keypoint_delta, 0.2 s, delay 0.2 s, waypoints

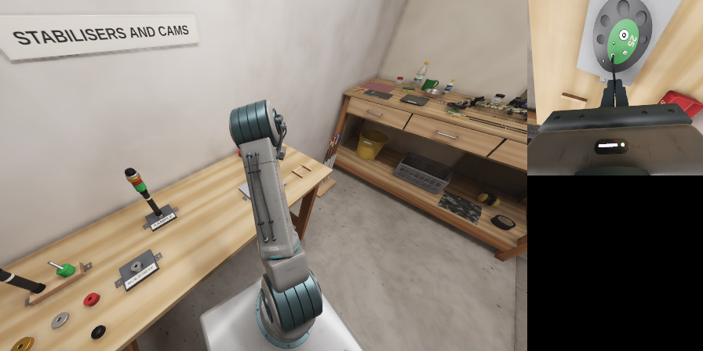R 43 564 674, -1 100 4, -94 -3 33, 3. Base. Camera 645, 0 68 73, 100 0 0

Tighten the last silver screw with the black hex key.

R520502479496499487518500501 B500500500
